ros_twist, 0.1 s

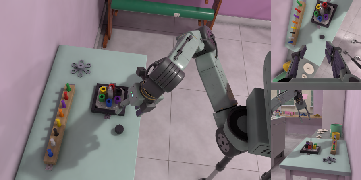R 610 32 216, 37 -6 -93, -85 -42 -31, 60. Base. Camera 558 535 1054, 4 -57 -82, -98 -17 7

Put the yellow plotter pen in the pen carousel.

twist: {linear: {x: 0.100, y: 0.000, z: -0.022}, angular: {x: -0.32, y: -0.29, z: 0.56}}
gripper: {position: 0.060}
cmd_vel: {linear: {x: 0.000, y: 0.000}, angular: {z: 0.00}}
